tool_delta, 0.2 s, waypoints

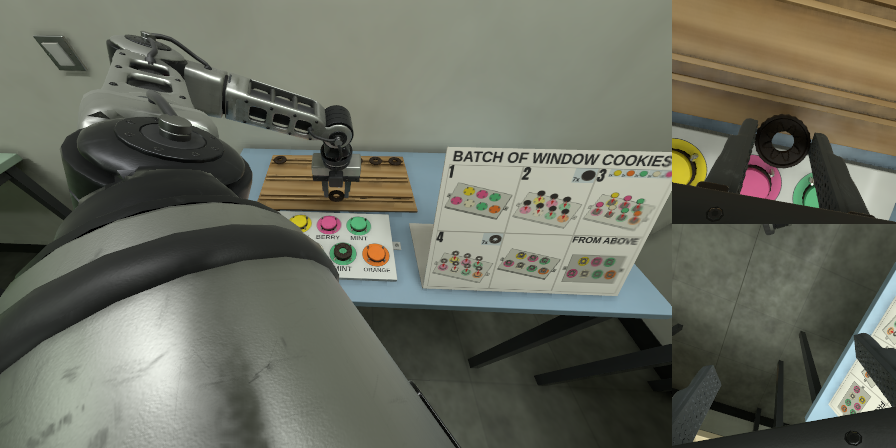R 305 100 -61, 0 100 0, -54 0 84, 110. L 1 433 476, 0 98 19, 100 0 -3, 43. Base. Head 57 50. Camera 500, 0 77 64, 100 0 0

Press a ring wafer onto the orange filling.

L457528492500500500495 B500500500 E500500
